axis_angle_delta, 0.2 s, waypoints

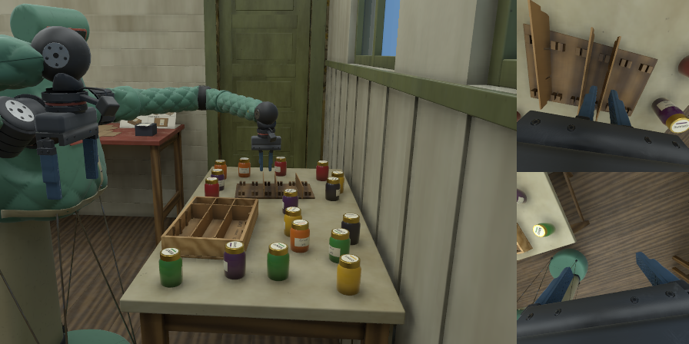R 484 -625 314, 0 0 -100, 0 -100 0, 110. L 698 333 102, 0 -1 -100, -99 -15 0, 22. Base. Camera 893 -1303 526, -13 96 -26, 99 14 0

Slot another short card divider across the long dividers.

right position: 0.0 0.0 0.0; rotation: -0.75 -0.66 0.09 0.1
left position: -0.4 0.3 -1.3; rotation: 0.10 0.18 -0.98 0.5
base: 0.0 0.0 0.0
